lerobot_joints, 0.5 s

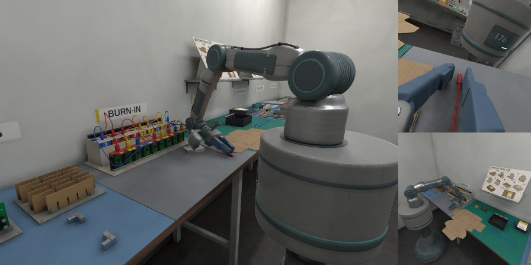R joints 22 75 76 -9 95 -11, 385 -183 826, -90 18 -39, 16 98 9, 23. Torso joints 244. Base. Camera -35 670 1177, 55 -79 -27, -82 -57 0
{"j1.pos": 21.5, "j2.pos": 75.4, "j3.pos": 75.7, "j4.pos": -9.5, "j5.pos": 95.4, "j6.pos": -10.5, "grip.pos": 25, "t1.pos": 243.7, "forward.pos": 0.0, "left.pos": 0.0, "turn_left.pos": 0.0}

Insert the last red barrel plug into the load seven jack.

{"j1.pos": 21.5, "j2.pos": 76.3, "j3.pos": 74.8, "j4.pos": -9.5, "j5.pos": 95.2, "j6.pos": -10.4, "grip.pos": 25, "t1.pos": 243.7, "forward.pos": 0.0, "left.pos": 0.0, "turn_left.pos": 0.0}
